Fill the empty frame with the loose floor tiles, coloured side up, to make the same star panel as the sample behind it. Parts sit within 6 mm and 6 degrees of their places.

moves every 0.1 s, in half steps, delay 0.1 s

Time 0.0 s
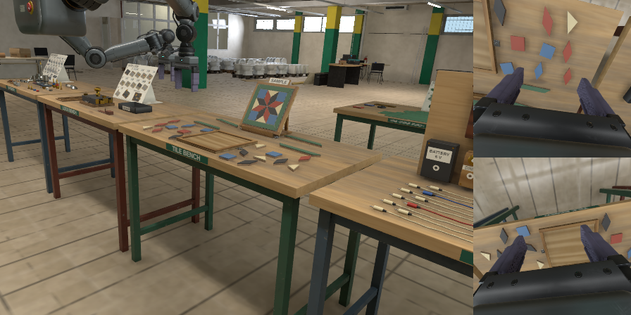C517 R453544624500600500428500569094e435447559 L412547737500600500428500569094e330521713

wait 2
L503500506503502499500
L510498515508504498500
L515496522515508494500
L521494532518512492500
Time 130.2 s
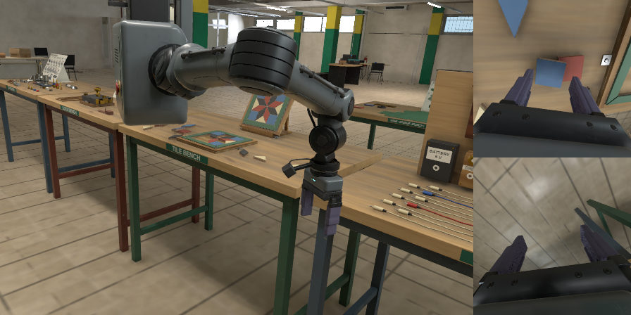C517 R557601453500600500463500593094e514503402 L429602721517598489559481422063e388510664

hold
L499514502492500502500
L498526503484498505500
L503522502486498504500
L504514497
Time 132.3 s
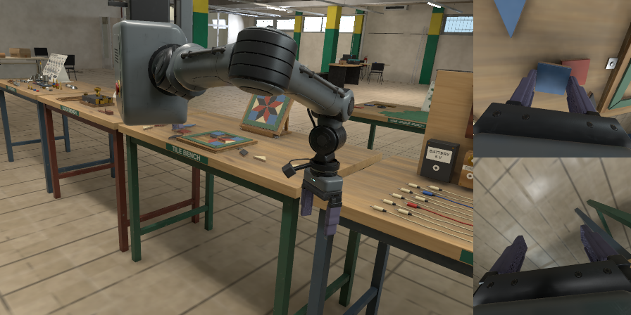C517 R557601453500600500463500593094e514503402 L429608721519597484560475424053e392513666

L500500500500500500490
L500498500500500500490
L500480500
L502464497
L514466480501498503500
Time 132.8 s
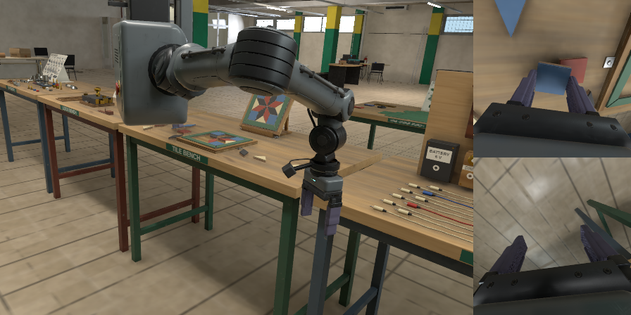C517 R557601453500600500463500593094e514503402 L429605720520597484560475424052e391512666

L528476458503496506500e468488484
L544488433506496510500
L556496417508494511500
L560500410508494511500
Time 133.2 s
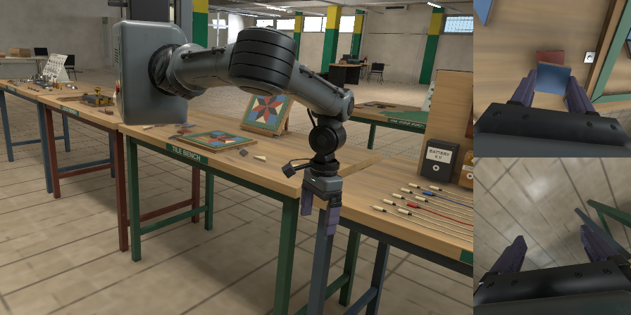C517 R557601453500600500463500593094e514503402 L437600709514598488564482425052e385509663

L560500410508494511500
L560500410508494511500
L559500412508492509500
L554502420507494508500
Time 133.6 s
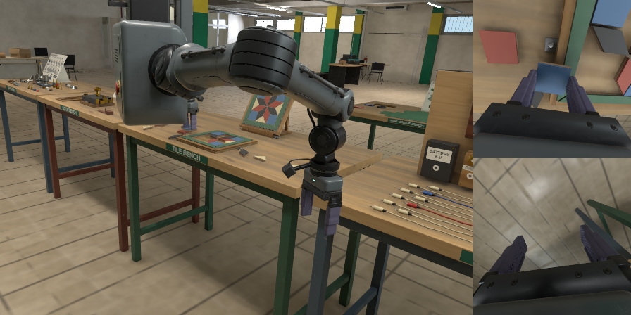C517 R557601453500600500463500593094e514503402 L450600690506600495569492428052e383508662

L544504433507496508500
L534508452505496507500
L522512469
L509510484
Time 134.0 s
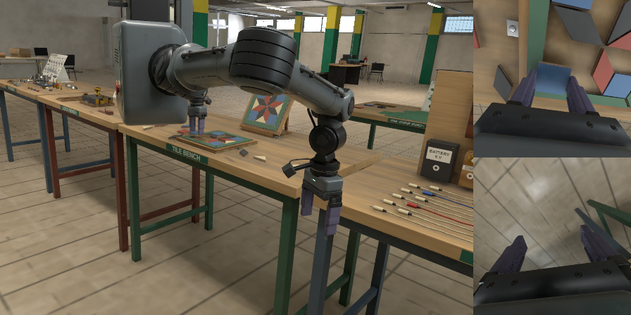C517 R558601453500600500463500593094e514503402 L459602677500600500571500430052e389511665

hold
hold
hold
L500502500502498501500
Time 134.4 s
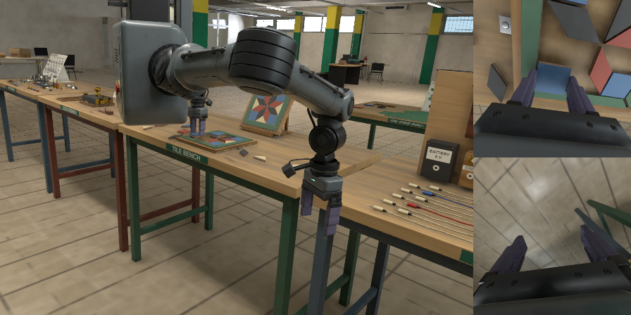C517 R557601453500600500463500593094e514503402 L459603675500600500571500430052e391511666

L499506502
L500510500
L500512500
L500510500
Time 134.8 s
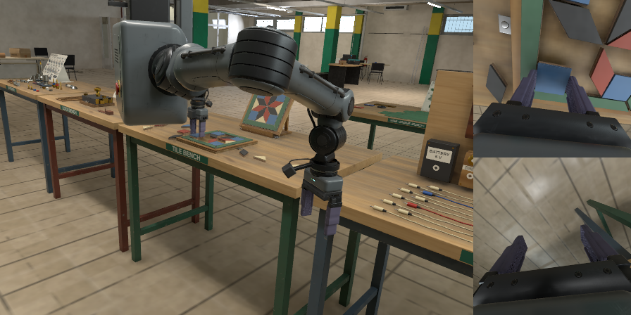C517 R557601453500600500463500593094e514503402 L459604675500600501572501431052e391512666

L500508500
hold
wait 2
L499500502500498500510
L499500502500498500507
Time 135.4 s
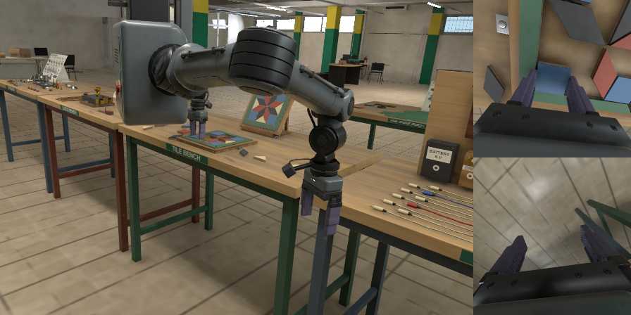C517 R557601453500600500463500593094e514503402 L459606675500600501572501431052e391512666

hold
hold
hold
hold
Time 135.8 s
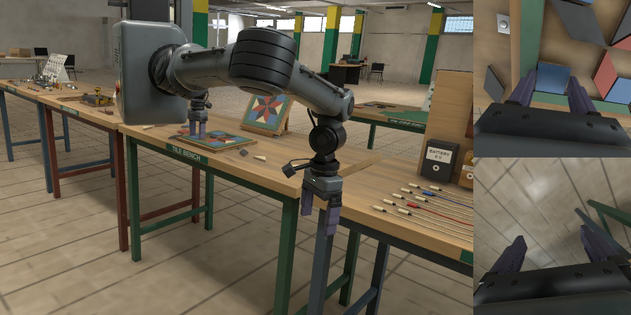C517 R557601453500600500463500593094e514503402 L459606676500600501573501431059e391512666

L500494500
L500484500
L480482507500490500500
L444488521500472500500e455486477
